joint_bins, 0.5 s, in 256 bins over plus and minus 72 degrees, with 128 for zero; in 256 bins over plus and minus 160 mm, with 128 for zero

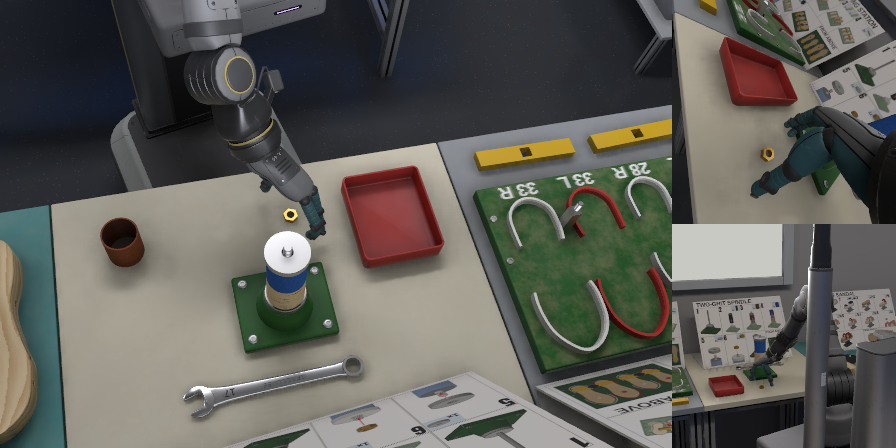R joints 15 28 1 106 55 25 -83, 538 -44 29, 0 -1 -100, 92 39 -1, 81, tips 13 -9 104, 17 89 104, 3 82 106. Torso joints 522. Camera 941 -248 824, -39 27 -88, 43 90 9

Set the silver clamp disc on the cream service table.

123 124 123 126 121 131 140 210 128 135 129 128 119 129 128 122 128 128
